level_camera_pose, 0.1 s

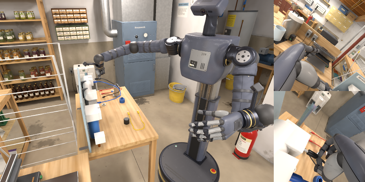R -313 518 1252, 4 100 1, -29 0 96, 0, tips 17 37 107, 19 53 110, 7 45 63, -10 43 55, -22 42 51. L 205 341 460, -84 24 49, 53 9 85, 96, tips 15 12 123, 21 -106 124, 4 -106 125, -13 -107 122, -28 -104 102. Base. Camera 766, 0 45 89, 100 1 0
R422629563504600501471500596000t500500500i500500500m500500500r500500500l500500500 L551585365416524549553509585096t500500500i500500500m500500500r500500500l500500500 B500500500

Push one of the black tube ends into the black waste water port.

R420629563504600502471499596000t502513493i503487491l501500499
